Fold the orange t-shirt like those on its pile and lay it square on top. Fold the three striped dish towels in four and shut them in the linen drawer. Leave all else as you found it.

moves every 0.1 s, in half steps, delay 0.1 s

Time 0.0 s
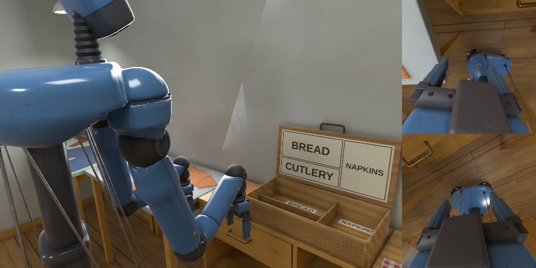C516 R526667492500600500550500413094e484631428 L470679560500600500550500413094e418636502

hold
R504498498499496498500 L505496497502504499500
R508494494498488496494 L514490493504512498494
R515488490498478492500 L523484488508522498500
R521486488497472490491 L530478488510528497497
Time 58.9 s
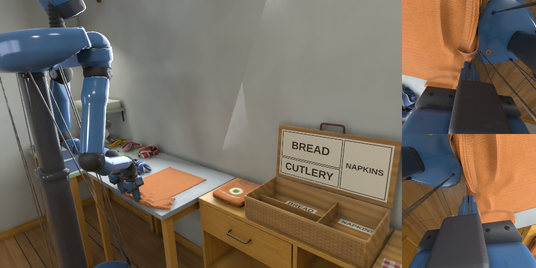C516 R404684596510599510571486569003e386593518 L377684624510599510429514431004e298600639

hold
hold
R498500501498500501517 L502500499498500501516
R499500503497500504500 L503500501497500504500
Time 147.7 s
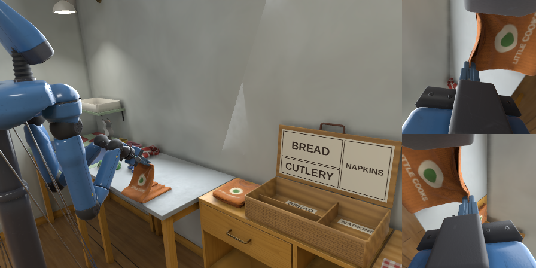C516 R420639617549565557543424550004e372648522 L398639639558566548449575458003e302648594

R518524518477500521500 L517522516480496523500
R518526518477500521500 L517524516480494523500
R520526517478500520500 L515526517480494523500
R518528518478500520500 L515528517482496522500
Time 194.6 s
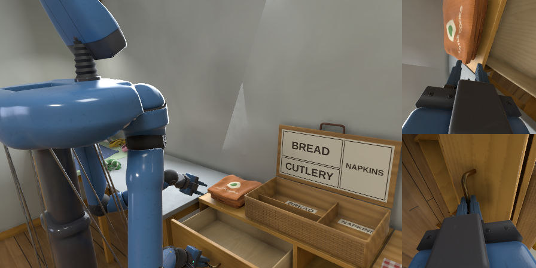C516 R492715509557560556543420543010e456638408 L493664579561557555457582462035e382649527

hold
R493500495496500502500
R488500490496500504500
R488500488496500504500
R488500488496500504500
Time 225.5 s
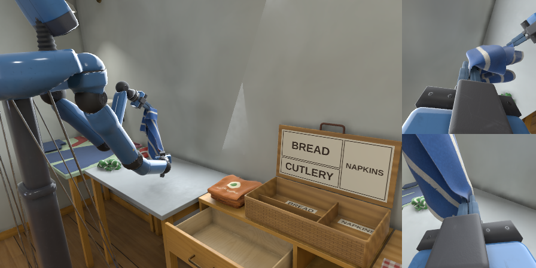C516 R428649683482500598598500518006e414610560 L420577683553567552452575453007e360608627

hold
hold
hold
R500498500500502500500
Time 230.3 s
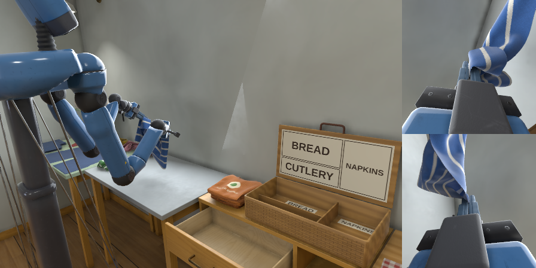C516 R446605655511540591526410536006e408620539 L407595694563566541460573445007e342616624

R507438479487528497500 L496532496495500494500
R505438482487528497500 L496532496491500491500
R500438487491524496500 L496528493488500490500
R498436487490520494500 L505526484484498486500
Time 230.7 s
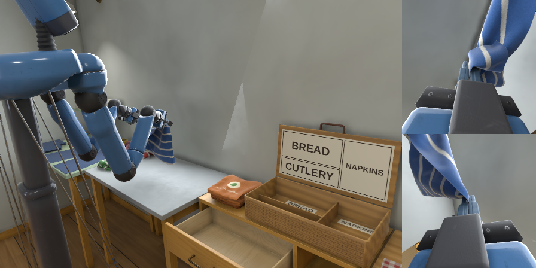C516 R448592650531547583532413537006e408618546 L406603693567564538464572441007e337618619

R501434488492518493500 L514526471478496482500
R499430489497516495500 L525524456477496480500
R496428488495516494500 L535522445477498480500
R496426488492514493500 L540522437477498480500
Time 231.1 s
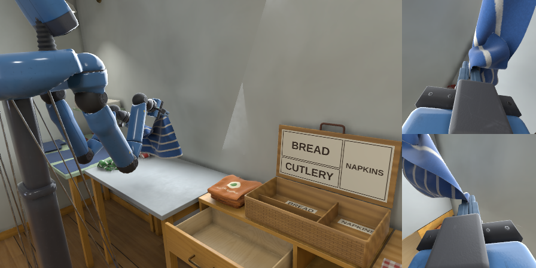C516 R447577648545549575533413537006e409612558 L410609687574560530475566429007e334620613

R496426493494514492500 L542522437478498482500
R496442496496512496500 L534516447482498487500
R496460497496508497500 L522510464488498490500
R499480498 L511504481495498494500
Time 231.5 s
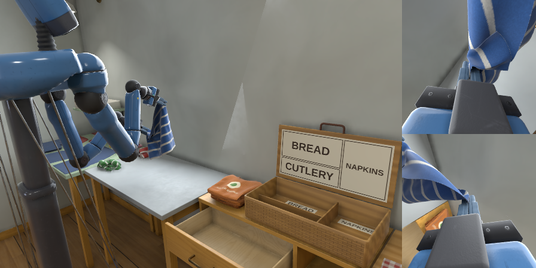C516 R446561645555550566533414538006e408603573 L419614673581554522485556419007e330622604

R500494500
hold
L500500500
hold
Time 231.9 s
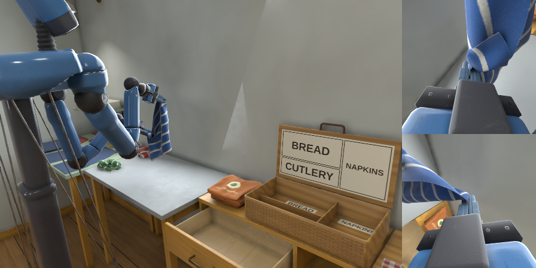C516 R447559645556550566533414538006e408602574 L420614672582553521486555418007e330623604

hold
hold
L500500500498500501528
hold
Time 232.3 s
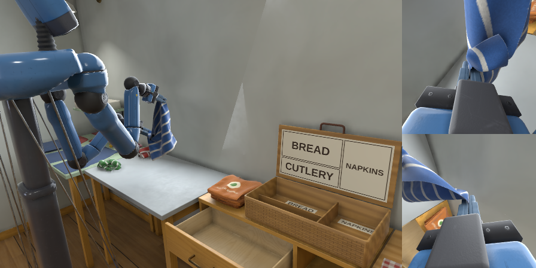C516 R447559646556550566533414538006e408602573 L420614672582553521486555418007e330623604

L500498500500500500500
hold
hold
L500500500
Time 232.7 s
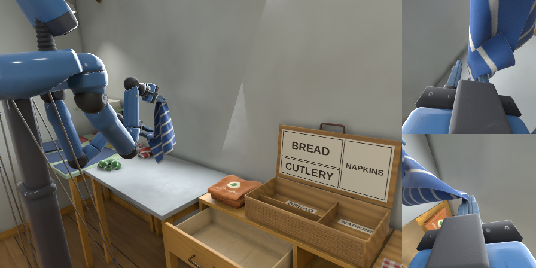C516 R446559646556550566533413538005e407602573 L420614672582553521486554417035e330623604

hold
hold
hold
L491492500499500498500
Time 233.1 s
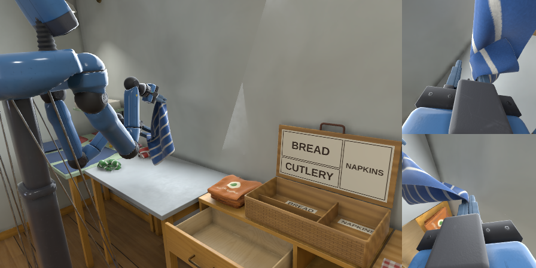C516 R447559645556550566533413538005e408602573 L420614672582553521486555417035e330623604

L477482498496500496500
L461474497490500494500
L445466498487500491500
L443470493482502487500
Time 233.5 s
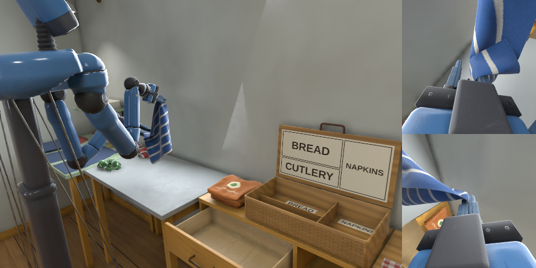C516 R447559645556550566533413538005e408602573 L413610672584551518488551415035e328623603

L450482485477502485500
L460496482475502486500
L470506479475504486500
L474514479474504484500
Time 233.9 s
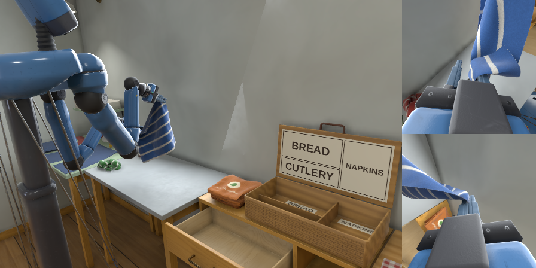C516 R446559645556550566533413538005e408602573 L403607668590543509492536407035e324623599

L477522480474504484500
L479530481475504486500
L480540483475504486500
L484550486475506486500
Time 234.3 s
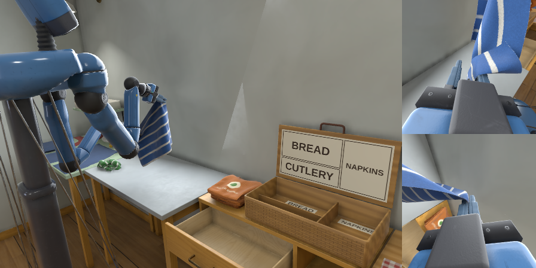C516 R447559645556550566533413538005e408602573 L398613664594533499492518402035e322624593

L488560488475506486500
L491556491479504488500
L494542496485502492500
L496524497
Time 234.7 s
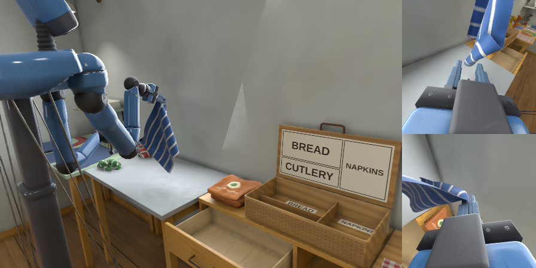C516 R447559645556550566533413538005e408602573 L395625662597522491490502401035e321624590

L499510498497500499500
hold
hold
hold
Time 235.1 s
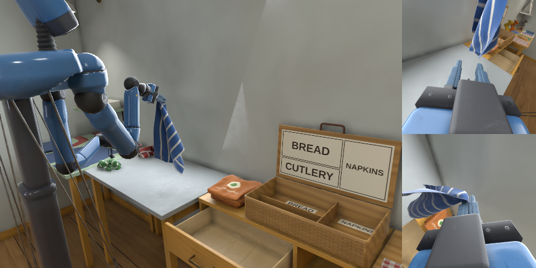C516 R447559645556550566533413538005e408602573 L395627662597520490490500401035e321623590

hold
hold
hold
hold
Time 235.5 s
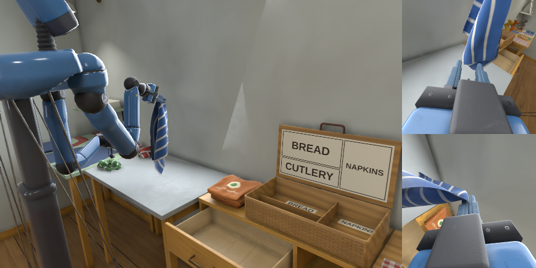C516 R447559645556550566533413538005e408602573 L395627662597521490490500401035e321623590

hold
hold
hold
hold
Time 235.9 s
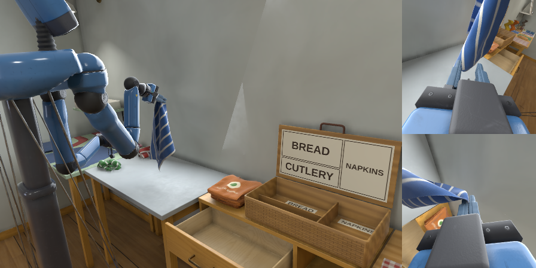C516 R447559645556550566533413538005e408602573 L395627662597521490490500401035e321623590

hold
hold
hold
hold
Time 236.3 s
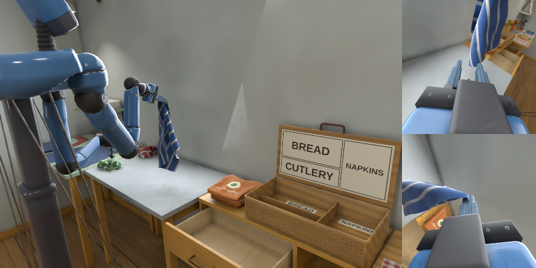C516 R447559645556550566533413538002e408602573 L395627662597521490490500401035e321623590

hold
hold
hold
hold
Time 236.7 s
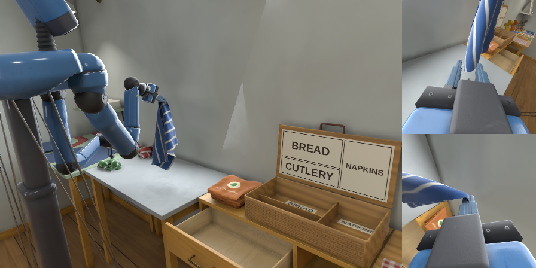C516 R447559645556550566533413538002e408602573 L395627662597521490490500401035e321623590

hold
hold
hold
hold
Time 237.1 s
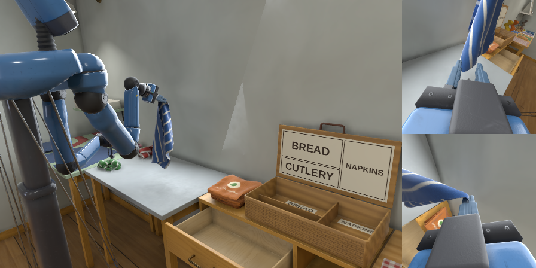C516 R447559645556550566533413538002e408602573 L395627662597521490490500401035e321623590

hold
hold
hold
hold
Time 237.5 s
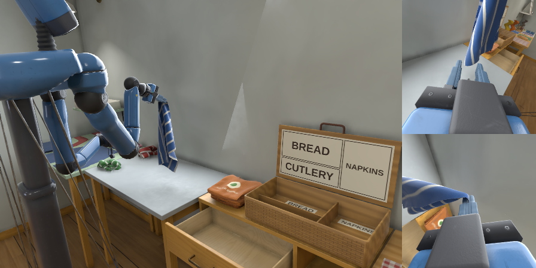C516 R447559645556550566533413538002e408602573 L395627662597521490490500401035e321623590

hold
hold
hold
hold
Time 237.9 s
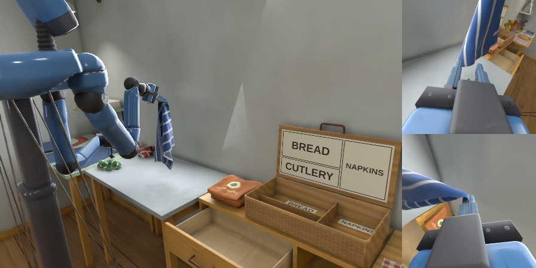C516 R447559645556550566533413538002e408602573 L395627662597521490490500401035e321623590

hold
hold
hold
hold
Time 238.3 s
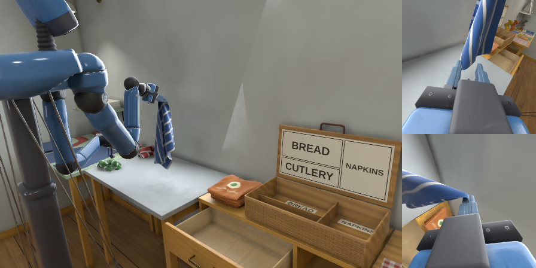C516 R447559645556550566533413538002e408602573 L395627662597521490490500401035e321623590

hold
hold
hold
hold
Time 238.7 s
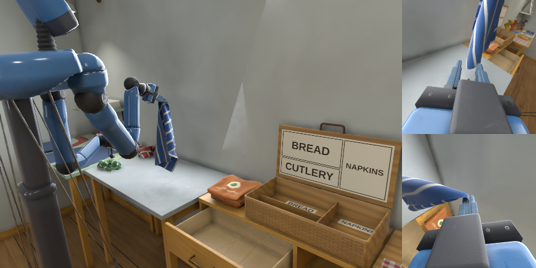C516 R447559645556550566533413538002e408602573 L395627662597521490490500401035e321623590

hold
hold
hold
hold
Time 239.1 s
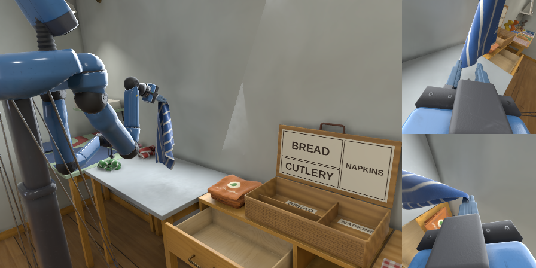C516 R447559645556550566533413538002e408602573 L395627662597521490490500401035e321623590

hold
hold
hold
hold
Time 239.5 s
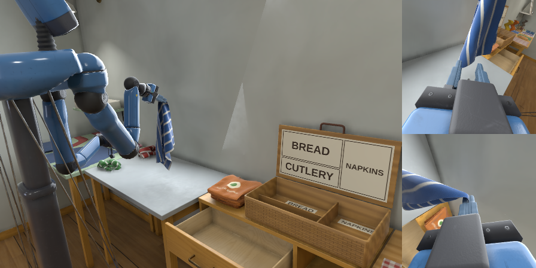C516 R447559645556550566533413538002e408602573 L395627662597521490490500401035e321623590

hold
hold
hold
hold
